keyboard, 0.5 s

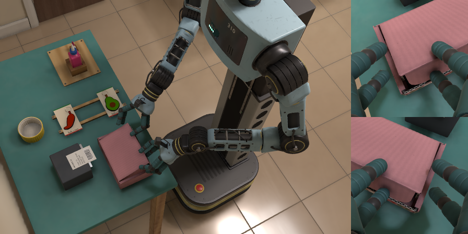R -74 1476 768, -53 62 -59, -79 -10 60, 47, tips 20 -31 131, 19 32 131, -19 31 131, -19 -32 130. L -6 1477 638, -78 62 -9, -4 10 99, 46, tips 20 31 131, 19 -32 131, -19 -32 131, -19 33 131. Base. Camera 1574, 6 87 48, 100 -7 0

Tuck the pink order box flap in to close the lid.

R> a4 r4 s2 q4 j6 z2 thumb 1 2 0 ring 0 -2 1 L> a4 r5 s3 k4 e4 j3 z4 thumb -1 1 0
